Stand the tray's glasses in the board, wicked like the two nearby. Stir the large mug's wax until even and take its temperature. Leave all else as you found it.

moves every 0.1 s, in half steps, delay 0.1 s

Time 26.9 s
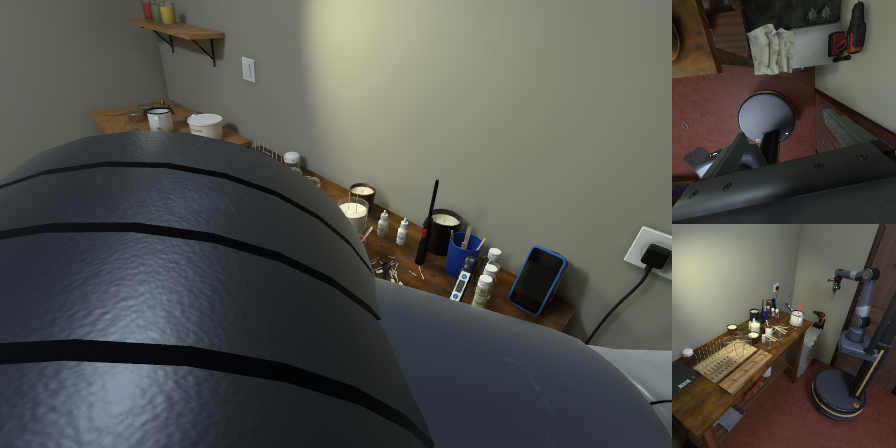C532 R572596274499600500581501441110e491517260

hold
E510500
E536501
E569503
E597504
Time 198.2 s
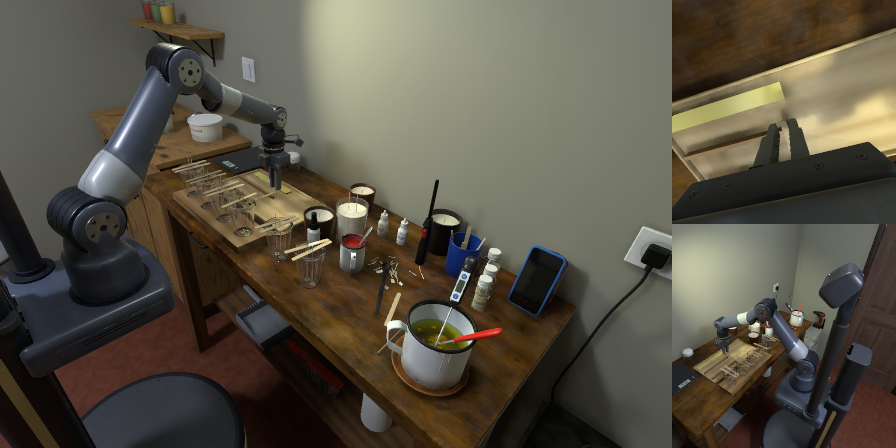C532 R455644530499600499569500428016e414542470

R499498498
hold
R499500498
R499512498
R499524498
R499522498
R499514498
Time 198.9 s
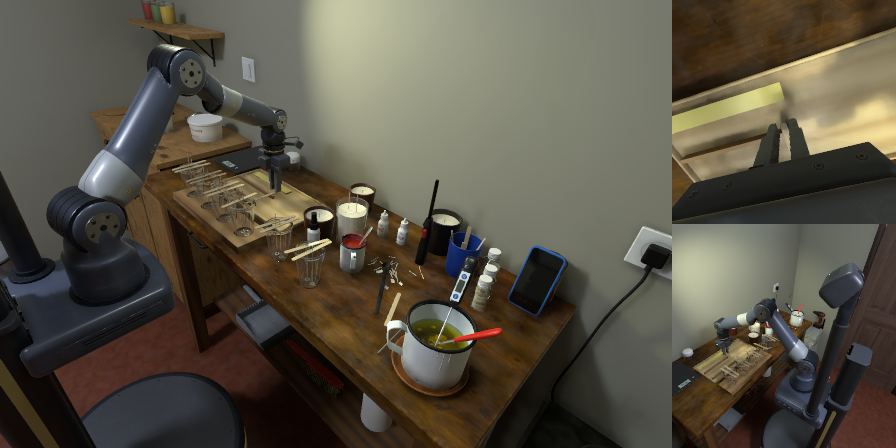C532 R455646530499600499569500428016e414543471

R499508498
R499504498
hold
R501498497502498499491
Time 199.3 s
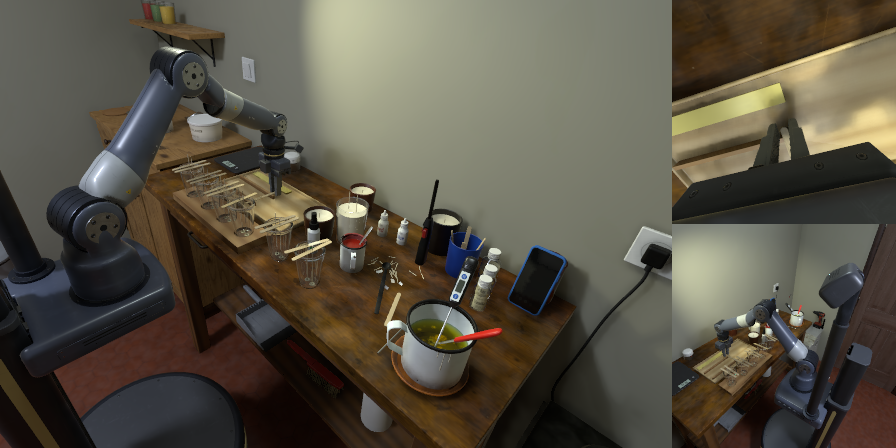C532 R455650530499600499569500428016e415544471

hold
R499498498500500500500
hold
hold
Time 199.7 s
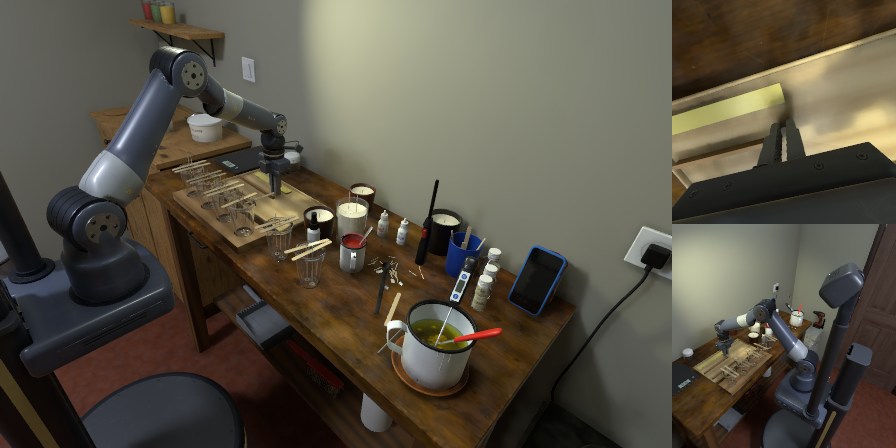C532 R455650530500600500570500428009e415544471

R501498497500500500497
hold
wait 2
R498470497
R498438497
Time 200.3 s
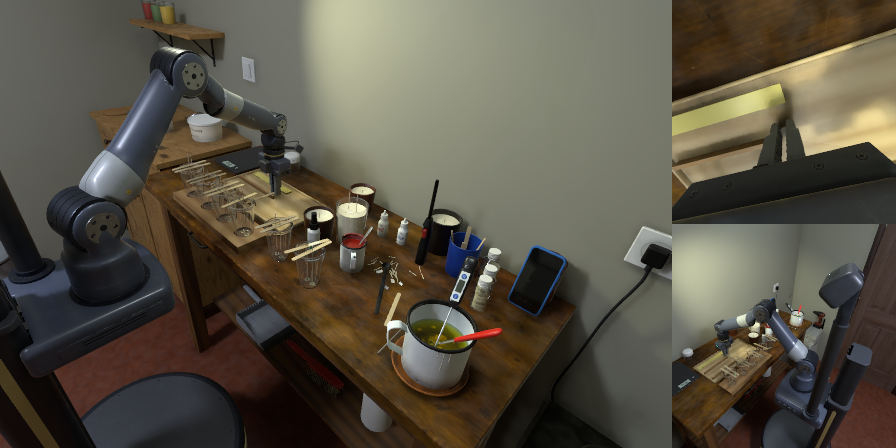C532 R455650530500600499569500428009e415544471

R499410498
R500398493
R500398478
R500404457500502500500
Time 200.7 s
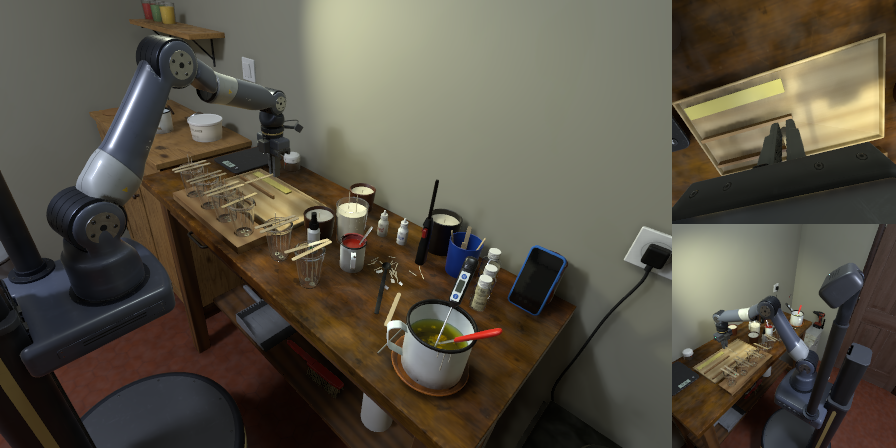C532 R455630529500600500570500428009e411538466

R499426431
R498448407500504500500
R500464396
R501474393500502500500
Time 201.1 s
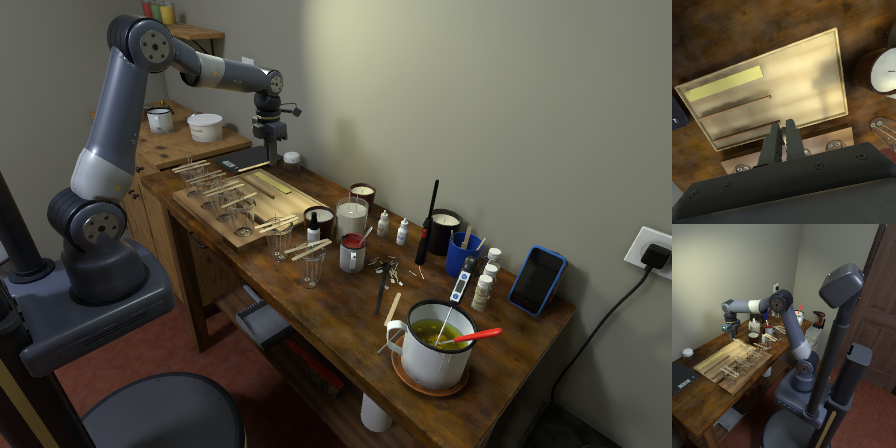C532 R455615513500600500568500427009e406528453

R504484391
R504492391498502501500
R506498395
R507502399
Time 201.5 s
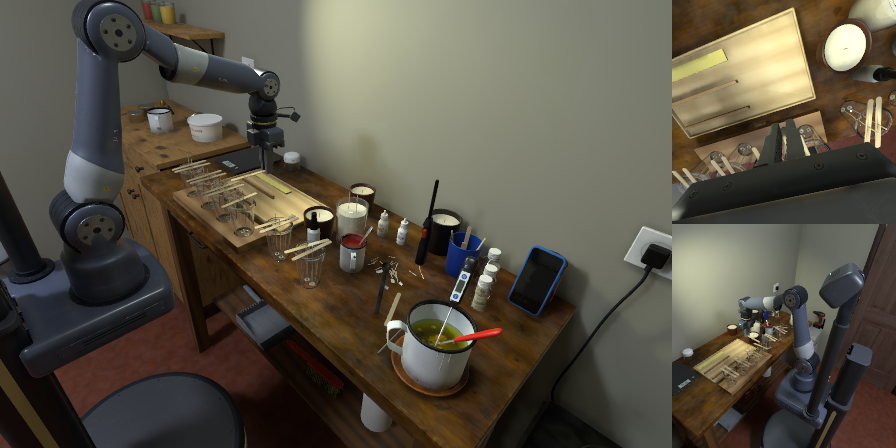C532 R456613490499600500567500426009e399521438

R499510419
R488516443
R489510473
R496502491
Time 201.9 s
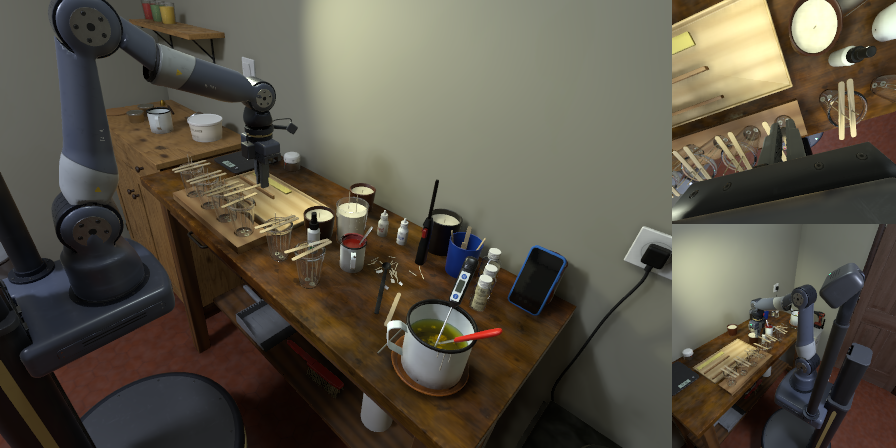C532 R455615475499600500567500426009e395518430

hold
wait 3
R500502500
hold
R500500500
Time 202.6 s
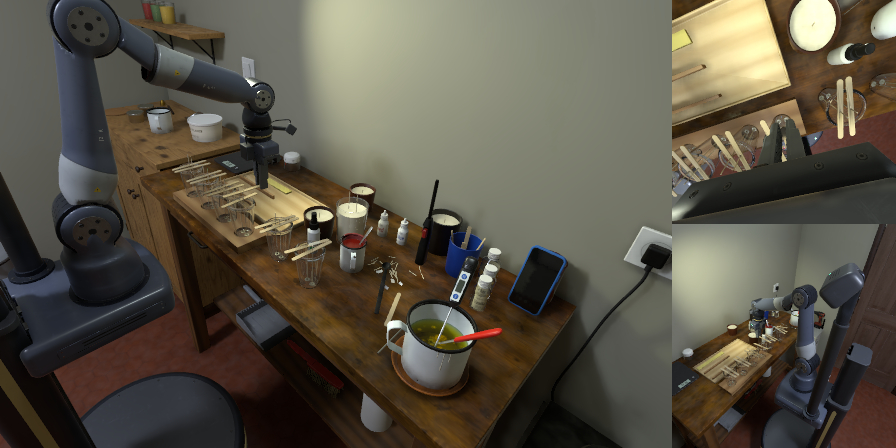C532 R455615475499600500567500426009e394518430

hold
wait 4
R496500505
R494502509
R493502507
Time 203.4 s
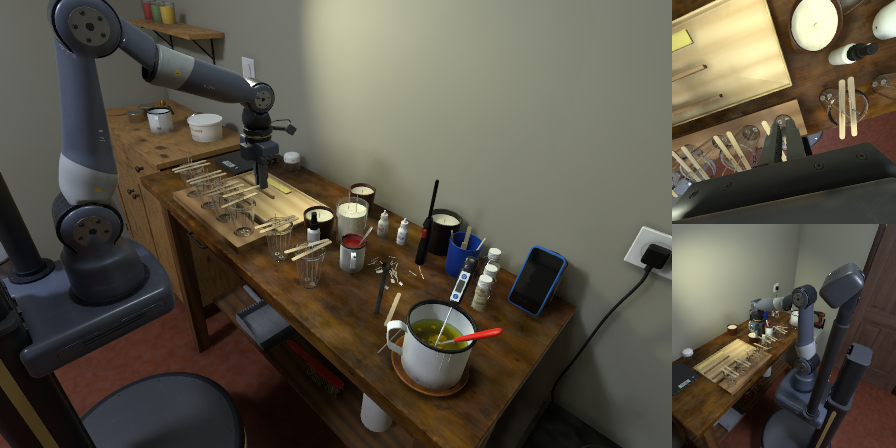C532 R454615476499600500567500426009e395518430

R495502503
R498502501
R500506500
R500506500
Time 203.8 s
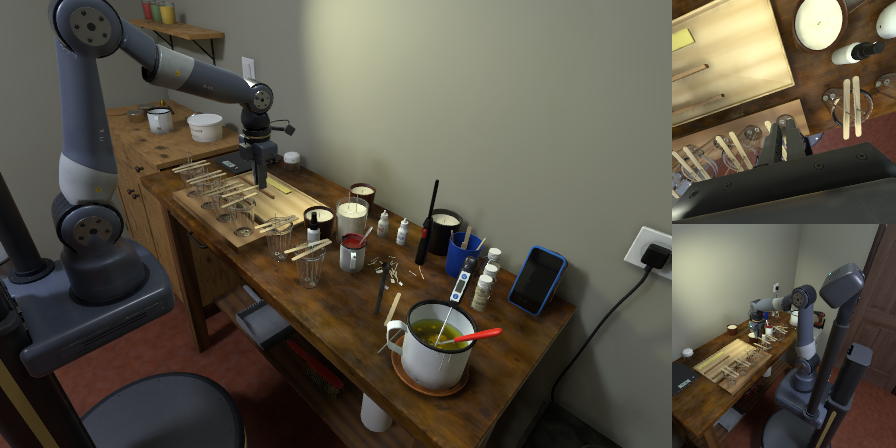C532 R454616477499600500567500426009e395518431

R499506498
R501504497
hold
hold
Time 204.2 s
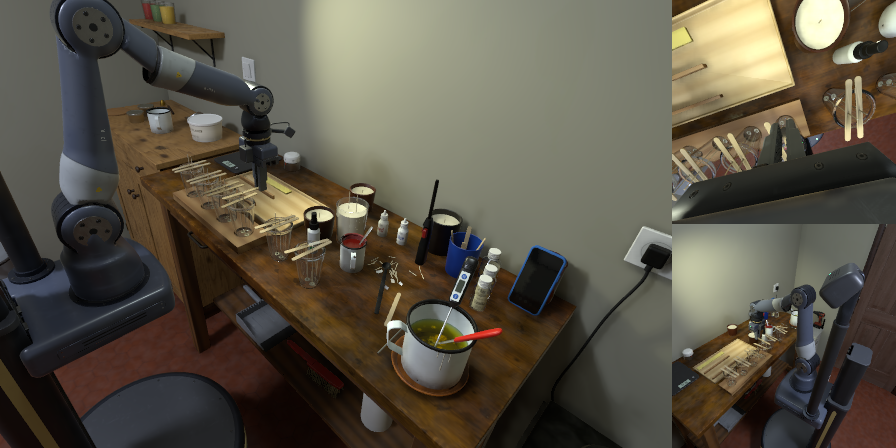C532 R454617476499600499567500426009e395518431

hold
R500520500
R500538500
R499538498
R499524498
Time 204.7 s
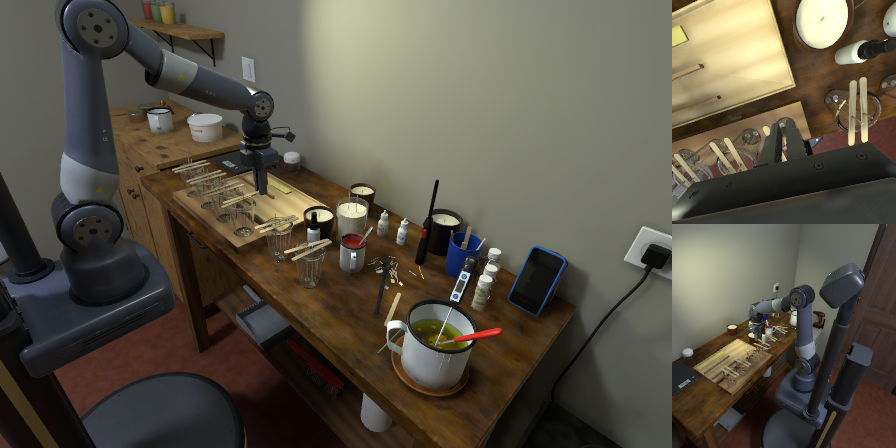C532 R454620477499600500567500426009e397519432

R499514498
R499508498500500500504
hold
hold
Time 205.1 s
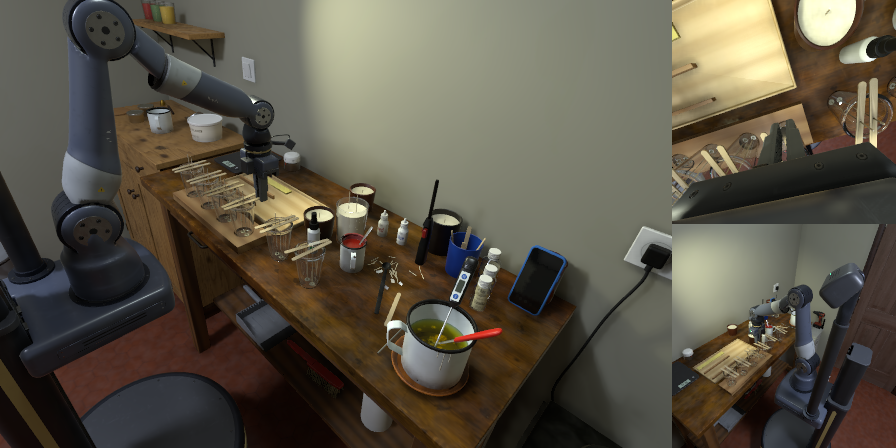C532 R454625477499600500567500426010e398519433

hold
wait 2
R506474506
R511448509502500499500
R511426502504498495500
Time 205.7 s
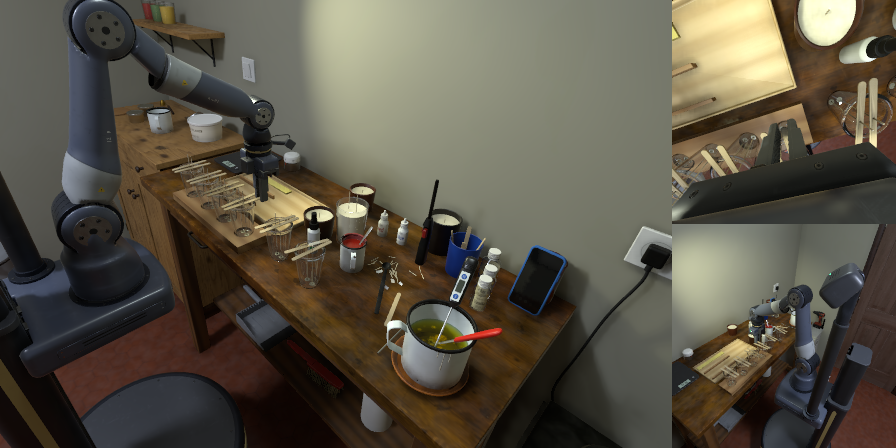C532 R454624477499600499567500426013e398519433

R510418493509496492500
R514432486517492486500
R519456482523490480532
R523472480524490479500
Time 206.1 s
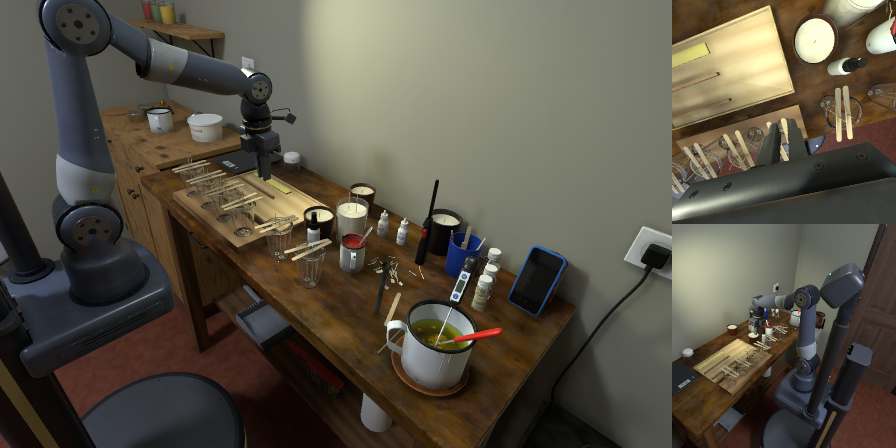C532 R457608477506600507569501428013e390516427

R521480481524490479500
R523484480526490478500
R521484481526490478500
R521484481525490476500
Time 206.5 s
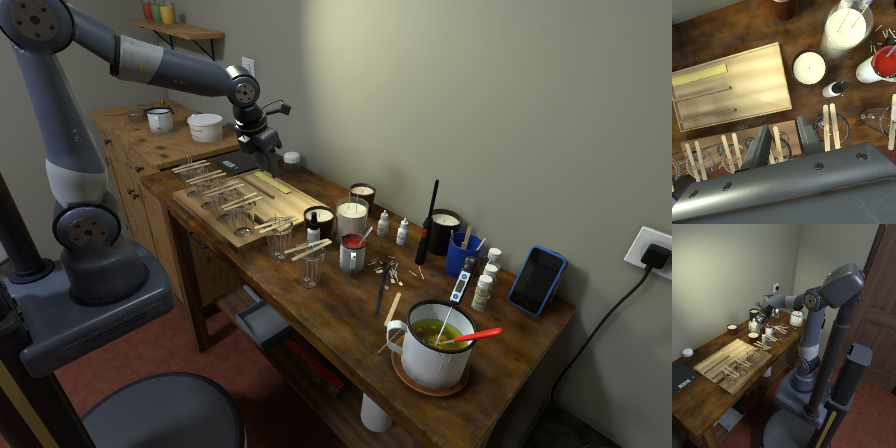C532 R462604473520594527575503434043e382515419

R521486481523490477500
R519486482524490479500
R519484482523490480500
R516488484518490483500
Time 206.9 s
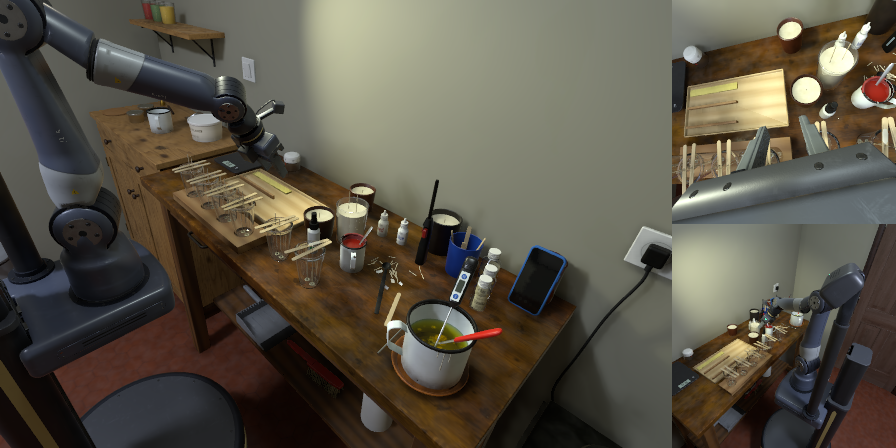C532 R466601469531585543580502439045e375515416

R512492489513494487500
R507494496507498493500
hold
hold
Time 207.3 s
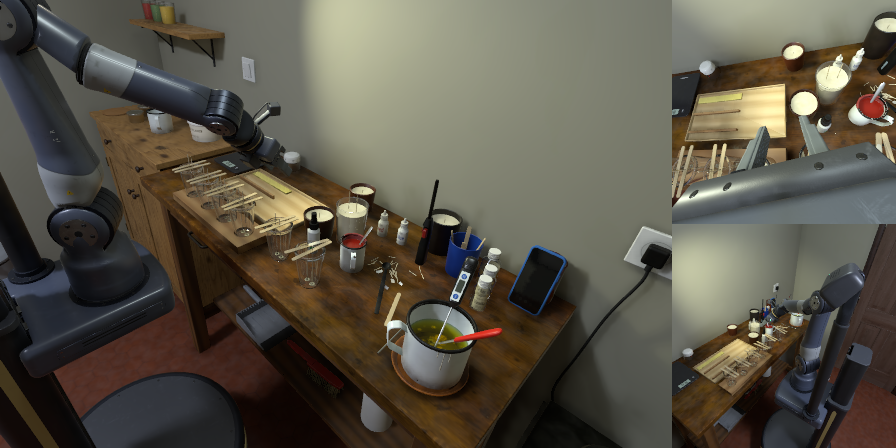C532 R469598466537574555583500444045e374515416

hold
B500498500
B500492500
B499484500
B499475500
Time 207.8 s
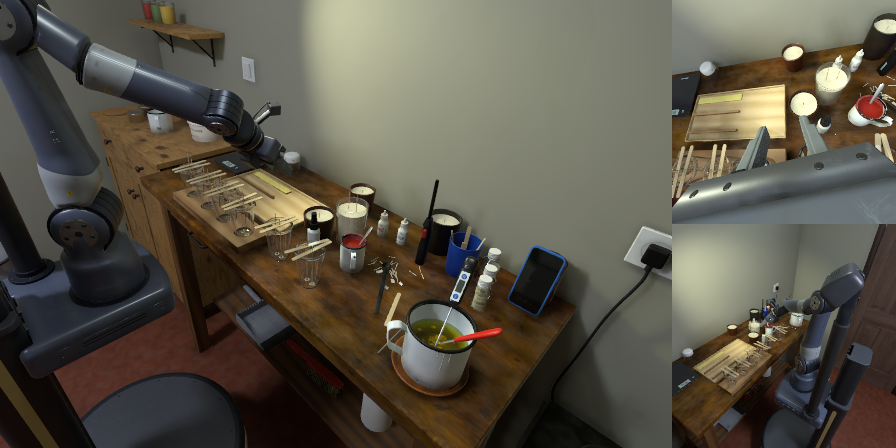C532 R469598466537574555583500444045e375515415

B498466500
B498458500
B498452500
B498446501
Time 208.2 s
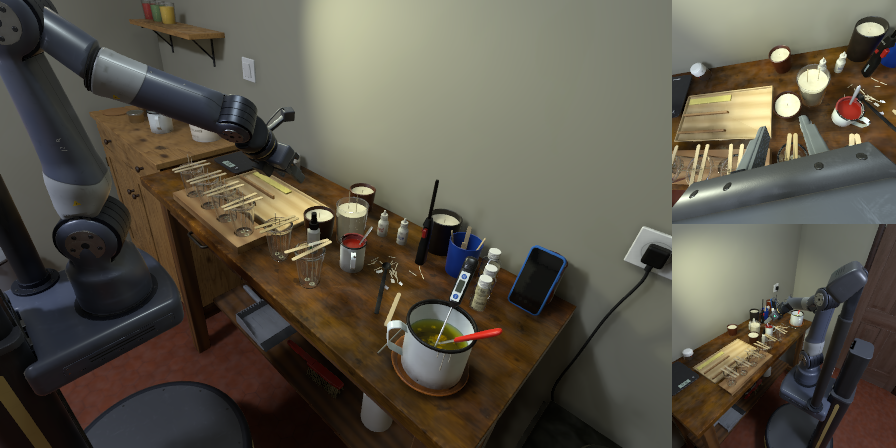C532 R479598455537574555583500444045e384515405

B497441501
B497437500
B497433500
B497432500
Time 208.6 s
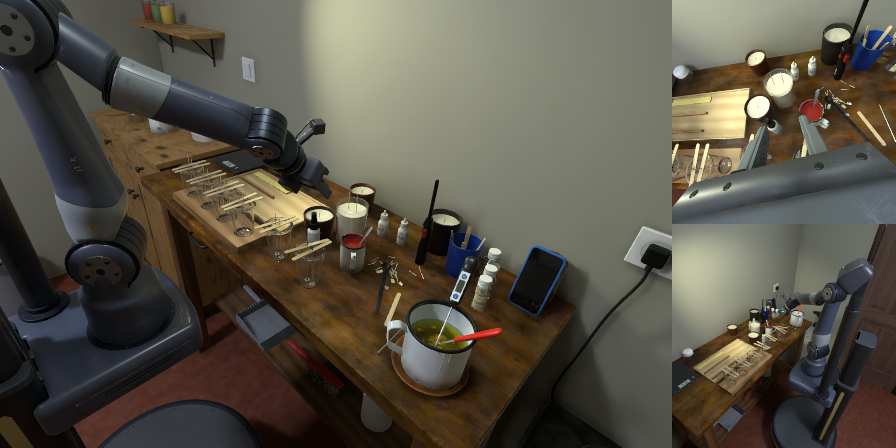C532 R496598437537574555583500444045e401515386

B497429500
R501500497 B497430500
B497431501
B497433501
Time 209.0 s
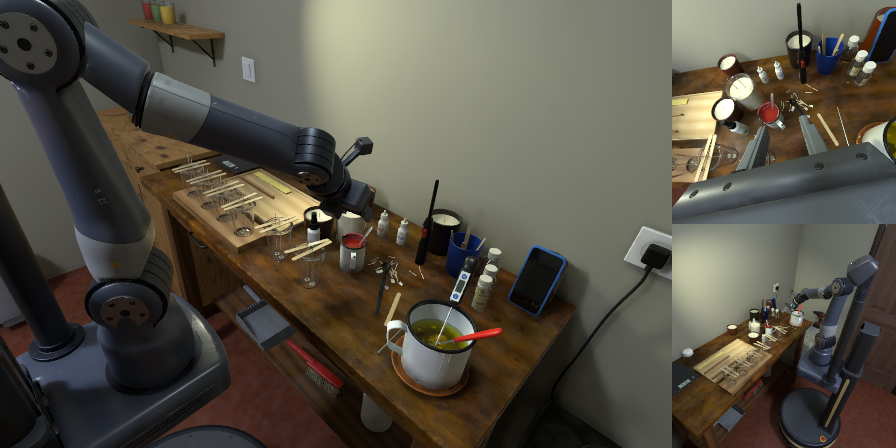C532 R517598414537574555583500444045e422515364

B497436500
B497440500
B497445500
B498452500
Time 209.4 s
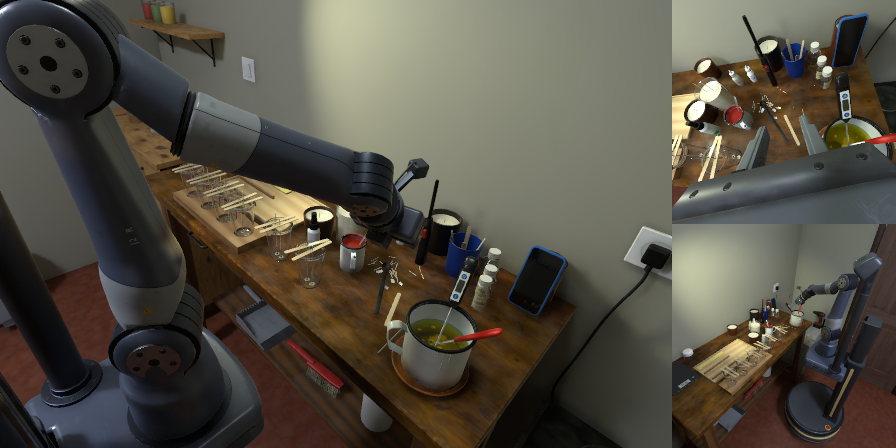C532 R535598393537574556583500444045e441515343

B498458500
B498466500
B499474500
B499482500
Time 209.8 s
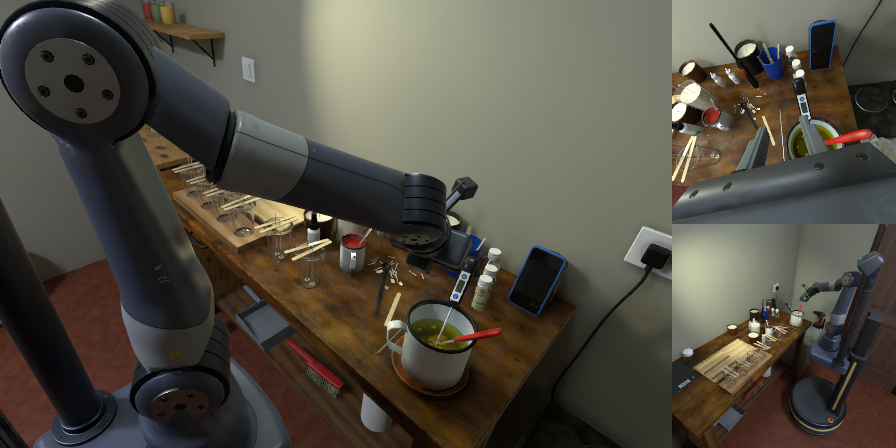C532 R548598379537574556583500444045e453515329

B500491500
hold
hold
hold
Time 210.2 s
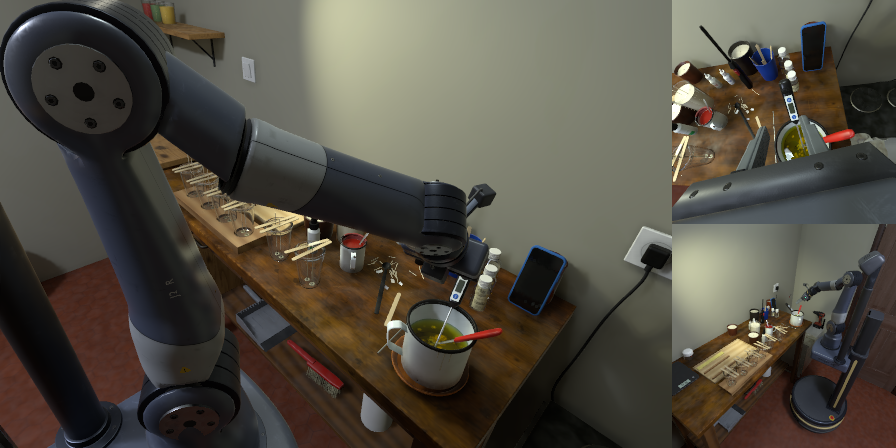C532 R551598376537574556583500444045e456515326

hold
hold
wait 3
R516516513498504497500
R533534528496510491500
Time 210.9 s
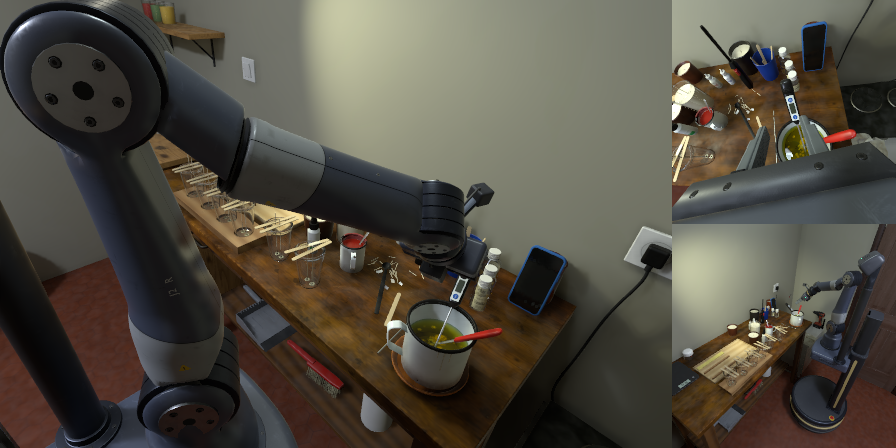C532 R551598376537574555583500444045e456515326

R548548543494514487500
R553554547493516486500
R547552541495510489500
R535544532
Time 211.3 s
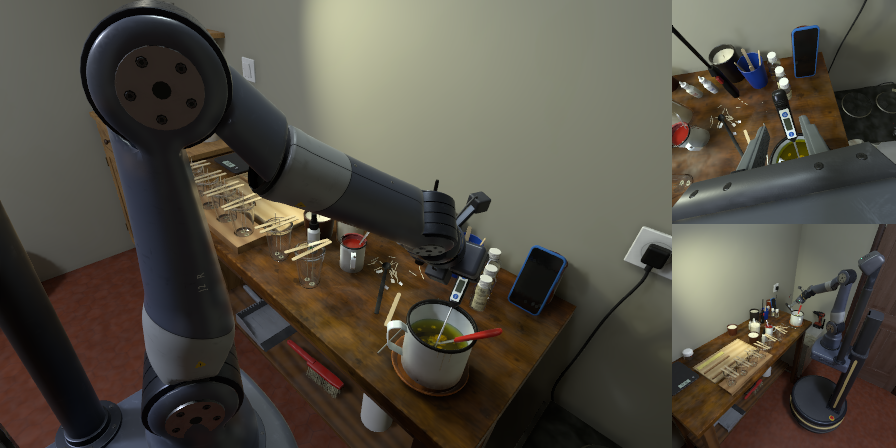C532 R560608384548573548577491437045e468515330

R522530519499502498500
R512516511500502500500
R506506506
R504504502
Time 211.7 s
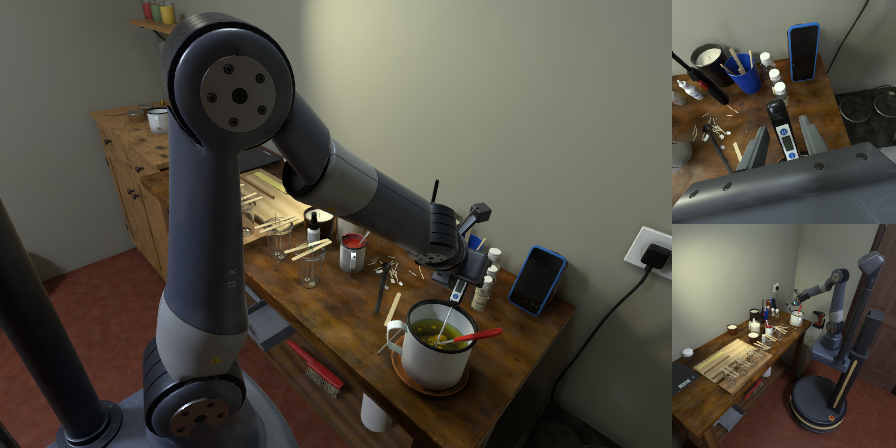C532 R565615389551573546576488435045e477517335

hold
hold
hold
R499498498500500500469
hold
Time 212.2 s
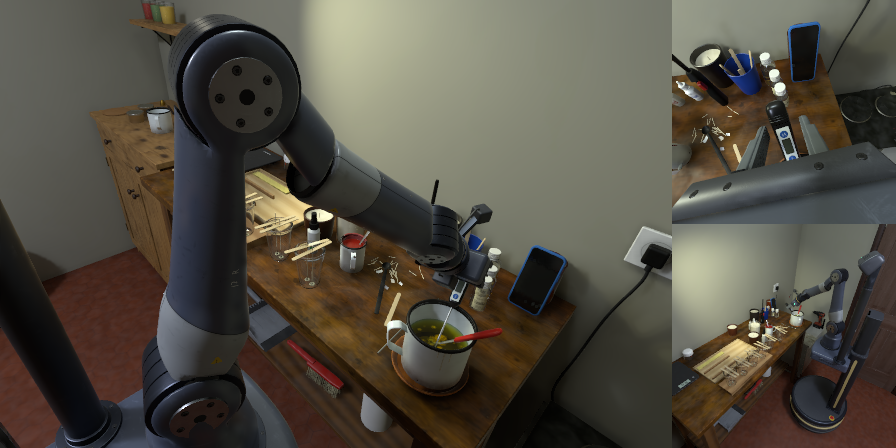C532 R566615390551573546575488435045e478517335

hold
hold
hold
hold
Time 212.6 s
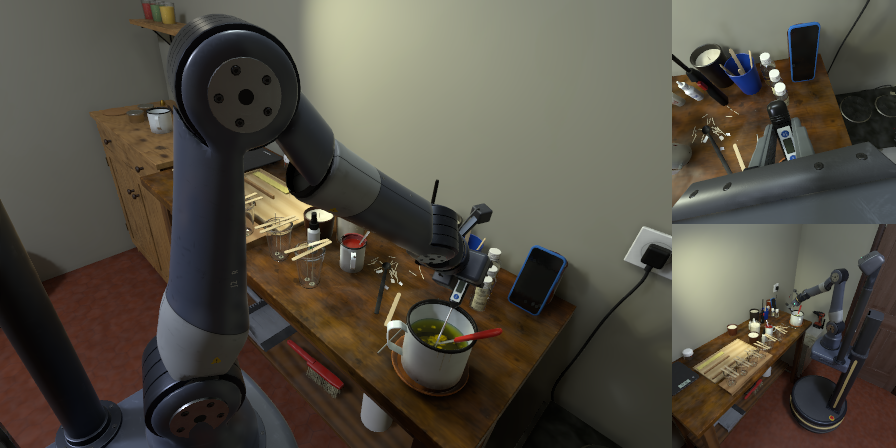C532 R566615390551573546575488435024e478517335

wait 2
R504480507
R509458513
R509446513
R508440512
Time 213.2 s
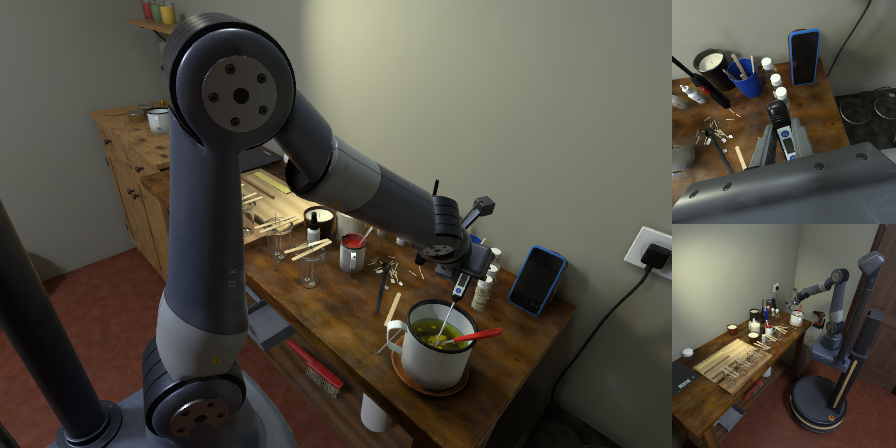C532 R567611391551573546576488435023e476517335

R507422510
R500410507500498500500
R477426506493488500500
R450462504485478503500
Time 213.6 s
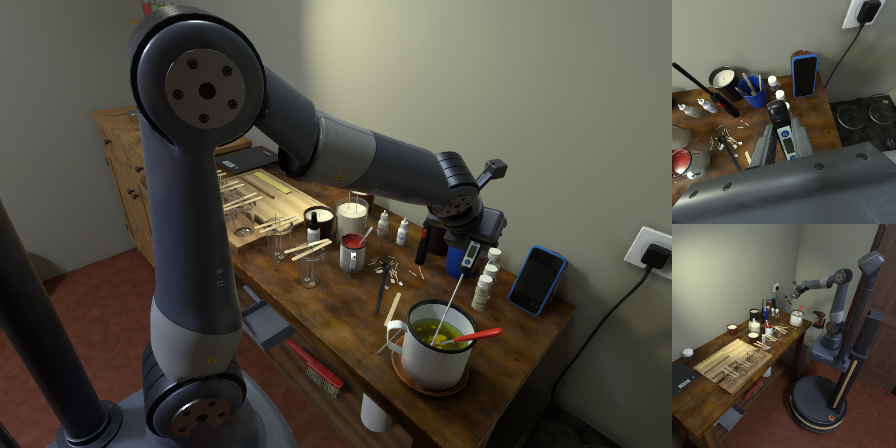C532 R568595394550573547576488436023e470516332

R435498503482472505500
R426524501480470506500
R423536500479468504500
R425536499479468504500
